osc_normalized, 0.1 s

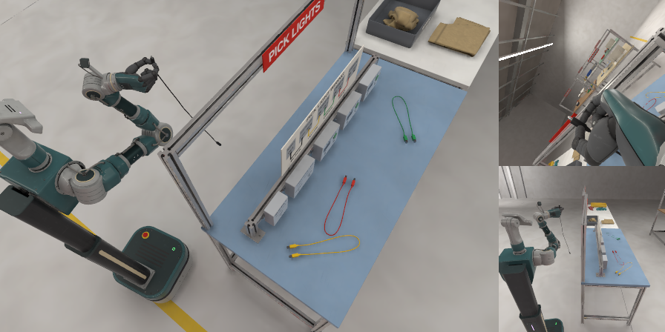R 462 -278 1541, 92 -38 12, -38 -92 0, 1, tips 19 35 107, 19 56 108, 6 45 63, -10 43 56, -22 42 51. Base. Camera -113 -959 2252, 42 29 -86, 43 -90 -9

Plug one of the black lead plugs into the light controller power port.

[-0.001, 0.004, 0.001, 0.000, 0.000, 0.000, 1.00, 0.000, 0.000, 0.000, 0.000, 0.000, 0.000, 0.000, 0.000, 0.000, 0.000, 0.000, 0.000, 0.000, 0.000, 0.000, -0.164, -0.100, 0.073]
